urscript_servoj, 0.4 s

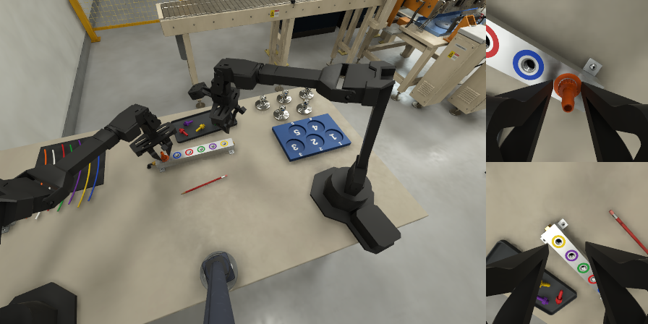R joints 42 15 84 0 82 -6, 377 -181 154, 0 0 -100, -74 67 0, 38. L joints 47 47 50 1 83 69, 437 57 48, -1 -1 -100, -37 93 0, 29. Camera -94 -29 657, 52 -23 -82, -40 -92 0
servoj([0.7380, 0.2554, 1.4665, 0.0000, 1.4258, -0.0978]) # right
rq_move(109) # right
servoj([0.8278, 0.8254, 0.8653, 0.0090, 1.4517, 1.2020]) # left
rq_move(144) # left

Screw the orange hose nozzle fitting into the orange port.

servoj([0.8278, 0.8254, 0.8654, 0.0090, 1.4507, 1.2562]) # left
rq_move(155) # left
